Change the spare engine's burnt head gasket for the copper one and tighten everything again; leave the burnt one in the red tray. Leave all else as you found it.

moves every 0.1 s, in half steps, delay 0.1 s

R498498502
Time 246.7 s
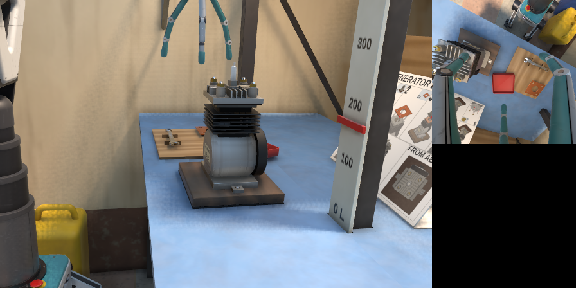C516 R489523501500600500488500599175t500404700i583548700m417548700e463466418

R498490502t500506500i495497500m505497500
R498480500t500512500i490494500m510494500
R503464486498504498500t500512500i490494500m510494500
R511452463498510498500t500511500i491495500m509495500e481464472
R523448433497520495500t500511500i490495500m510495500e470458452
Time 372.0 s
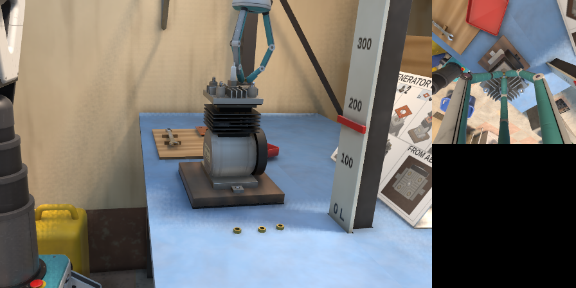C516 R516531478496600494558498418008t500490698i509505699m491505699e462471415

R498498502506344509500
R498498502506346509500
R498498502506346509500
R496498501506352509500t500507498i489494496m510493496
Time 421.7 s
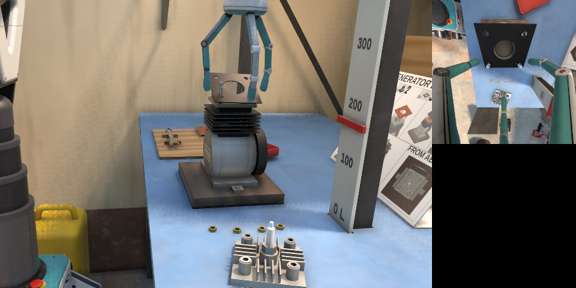C516 R513534452501600500596499471127t500430700i560535700m439535700e449474391

R498508502
R498514502
R498520502
R498522502
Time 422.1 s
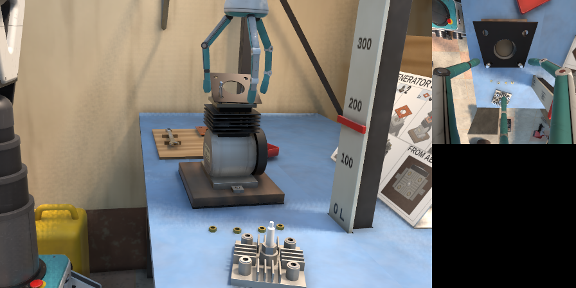C516 R513535452500600500596500471127t500430700i560535700m439535700e449474391

R498522502
R498520502
R498516502
R498510502
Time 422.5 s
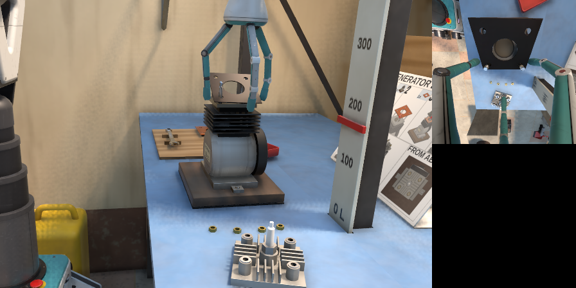C516 R513539452500600500596500471127t500430700i560535700m439535700e449476390

hold
hold
Rt500501500i499500500
Rt500504500i496498500m504498500
hold
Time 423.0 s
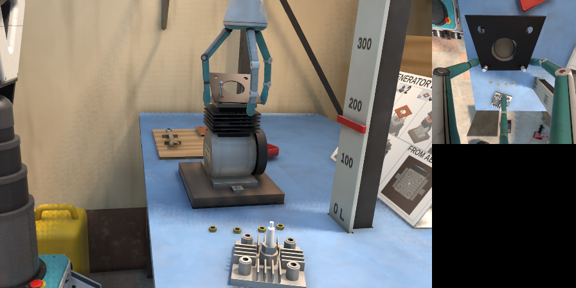C516 R513541451500600500596500471126t500430700i560535700m439535700e449477390

Rt500505500i496498500
Rt500505500i496498500m504498500
Rt500505500i496498500
Ri501500500m504498500
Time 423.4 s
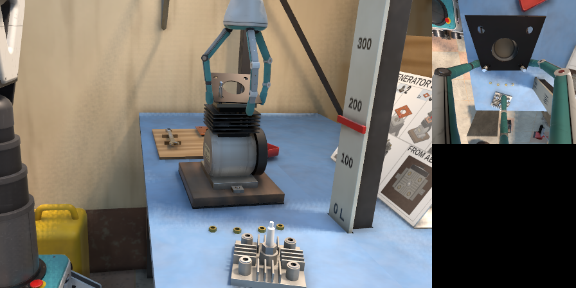C516 R513541452500600500596500471115t500437700i556533700m445532700e449477390

Rt500504500i495496500m504498500
Rt500508500i489493500m509495500
Rt500511500i483490500m512493500
Rt500510500i486491500m509495500
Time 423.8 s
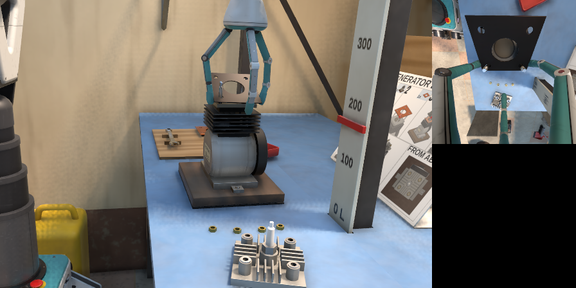C516 R513541452500600500596500471107t500438699i554532699m452528700e449477390

Rt500511500i488491500
Rt500508500i492492500m497501500
Rt500506500i494493500m495503500
Rt500505500i495494500m494503500
Rt500504500i496494500m495503500
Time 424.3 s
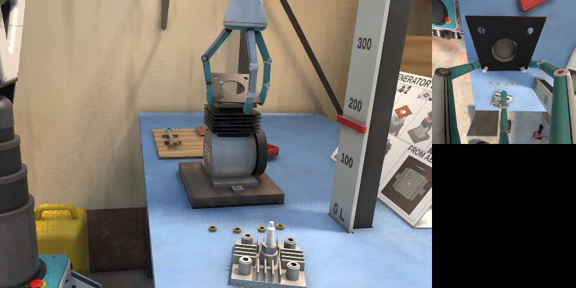C516 R513541452500600500596500471104t500439699i553533699m456525700e449477390

Ri496495500
Rt500504500i496496500m497502500
Rt500504500i496496500
Rm498501500
Rt500503501i497496501
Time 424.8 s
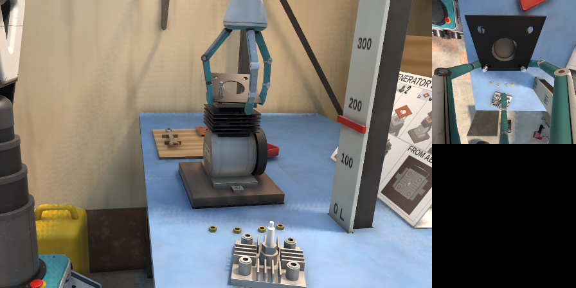C516 R513541452500600500596500471110t500438699i555532699m449529700e449477390

Rt500506501i493494501m503499500
R498494502t500511500i487491500m509495500
R498492502t500515499i482488499m513492499
R498488502
R498486502t500513500i485488500m504497500
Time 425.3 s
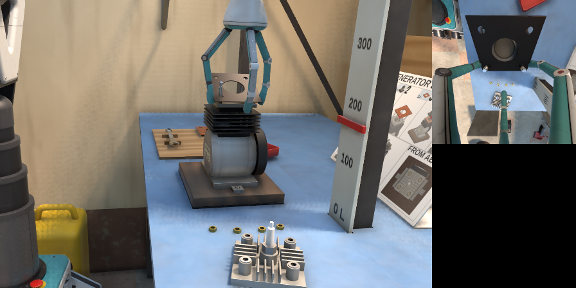C516 R513541452500600500596500471099t500440699i552532699m460523699e449477390

R500484502t500508500i494492500m496502500
R500482502t500505500i503498500m493505500
R500480502t500504500i505499500m492505500
R500482502t500503500i504501500m494504500
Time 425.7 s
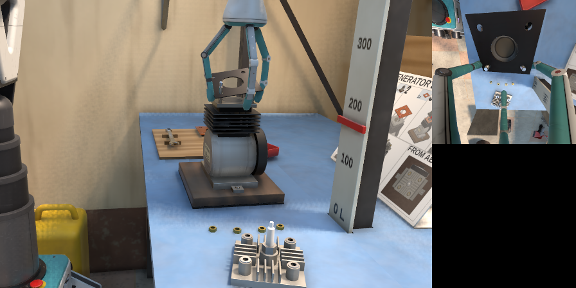C516 R512539451500600500596500471097t500441699i548527699m457525699e449476390

R500482502i502501500m495503500
R499484504t500502500i501501500
R499486504i501501500m497502500
Rt500503500i499500500m499500500
